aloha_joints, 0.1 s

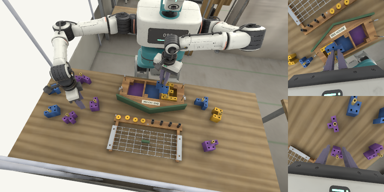R joints 96 73 -90 93 -87 96 -93, 445 -445 116, 0 1 -100, -92 -40 0, 50. L joints 121 13 -98 109 118 -80 63, 327 -4 184, 1 1 -100, -48 -88 -1, 13. Torso joints 327. Base. Camera 826 -118 878, -50 1 -87, -4 100 4
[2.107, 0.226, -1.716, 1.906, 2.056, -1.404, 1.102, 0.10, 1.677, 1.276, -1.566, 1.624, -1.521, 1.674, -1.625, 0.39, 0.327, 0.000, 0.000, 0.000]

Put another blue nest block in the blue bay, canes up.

[2.063, 0.080, -1.749, 1.837, 2.008, -1.322, 1.199, 0.00, 1.678, 1.271, -1.572, 1.411, -1.551, 1.678, -1.758, 0.39, 0.328, 0.000, 0.000, 0.000]
